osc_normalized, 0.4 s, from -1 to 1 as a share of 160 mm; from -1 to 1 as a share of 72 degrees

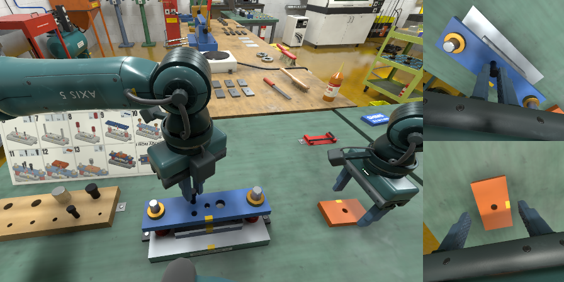R 305 -350 49, 0 0 -100, 100 -4 0, 76. L 329 -7 131, 1 2 -100, 49 -87 -1, 13. Base. Head -8 40. Camera 113 -11 427, 76 -11 -64, -14 -99 0

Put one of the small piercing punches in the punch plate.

[0.000, 0.000, 0.000, 0.000, 0.000, 0.000, -0.38, -0.004, 0.003, -0.063, -0.003, 0.000, 0.000, 1.00, 0.000, 0.000, 0.000, 0.000, 0.000]
